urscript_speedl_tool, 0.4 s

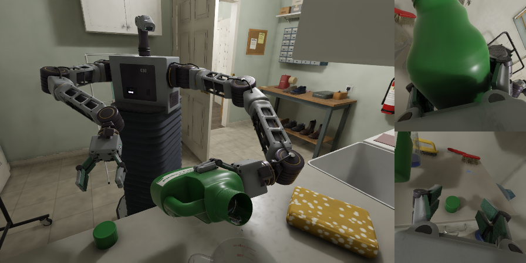R -257 348 436, 16 48 -86, -98 0 -18, 85. L 26 301 356, -94 10 -34, -23 -89 39, 91. Camera 1364, 1 39 92, 100 -3 0

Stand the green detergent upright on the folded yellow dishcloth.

speedl(in_tool([0.000, 0.000, 0.000, 0.00, 0.00, 0.00]), a=5) # right
rq_move(62) # right
speedl(in_tool([0.005, -0.005, -0.126, 0.31, 0.12, 0.57]), a=5) # left
rq_move(69) # left
